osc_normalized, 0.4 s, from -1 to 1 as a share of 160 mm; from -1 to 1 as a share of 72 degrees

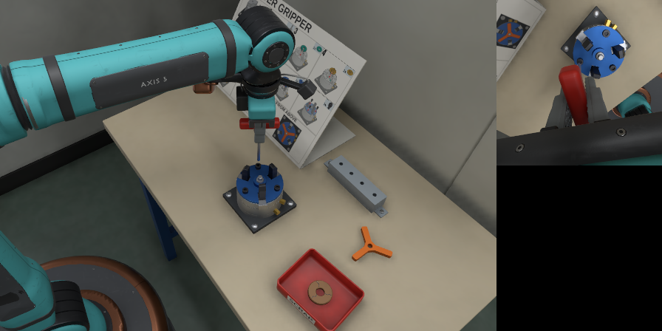R 604 12 195, 0 0 -100, -41 -91 0, 17. Camera 324 -507 840, 27 55 -79, 90 -44 0

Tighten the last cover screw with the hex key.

[-0.002, -0.002, -0.082, 0.000, 0.000, 0.000, 1.00]
